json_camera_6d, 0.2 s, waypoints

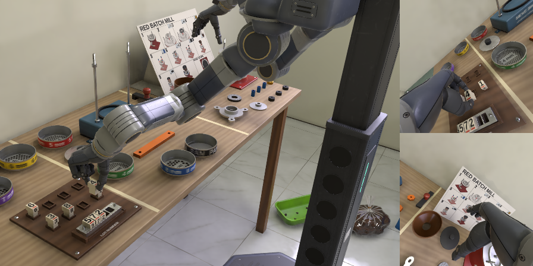R 27 -362 1676, -6 87 48, -81 -33 49, 96, tips 15 -12 123, 21 106 124, 4 106 125, -13 107 122, -28 104 102. L -265 124 1098, -7 87 48, 85 31 -43, 11, tips 15 -28 124, 15 -64 125, 7 -44 64, -10 -41 57, -21 -40 52. Base. Camera 742, 7 -87 -48
{"right": {"position": [0.027, -0.362, 1.676], "rotation": [-0.589, 0.355, -0.726, -0.805, -0.330, 0.492], "gripper": 0.096, "thumb": [0.015, -0.012, 0.123], "index": [0.021, 0.106, 0.124], "middle": [0.004, 0.106, 0.125], "ring": [-0.013, 0.107, 0.122], "little": [-0.028, 0.104, 0.102]}, "left": {"position": [-0.265, 0.124, 1.098], "rotation": [0.525, -0.376, 0.764, 0.848, 0.306, -0.432], "gripper": 0.011, "thumb": [0.015, -0.028, 0.124], "index": [0.015, -0.064, 0.125], "middle": [0.007, -0.044, 0.064], "ring": [-0.010, -0.041, 0.057], "little": [-0.021, -0.040, 0.052]}, "base": [0.000, 0.000, 0.000]}

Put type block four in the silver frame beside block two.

{"right": {"position": [0.027, -0.362, 1.676], "rotation": [-0.589, 0.355, -0.726, -0.805, -0.330, 0.492], "gripper": 0.096, "thumb": [0.015, -0.012, 0.123], "index": [0.021, 0.106, 0.124], "middle": [0.004, 0.106, 0.125], "ring": [-0.013, 0.107, 0.122], "little": [-0.028, 0.104, 0.102]}, "left": {"position": [-0.240, 0.144, 1.073], "rotation": [0.523, -0.378, 0.764, 0.850, 0.302, -0.432], "gripper": 0.000, "thumb": [0.016, -0.040, 0.121], "index": [0.017, -0.052, 0.122], "middle": [0.007, -0.044, 0.063], "ring": [-0.011, -0.042, 0.056], "little": [-0.021, -0.040, 0.052]}, "base": [0.000, 0.000, 0.000]}
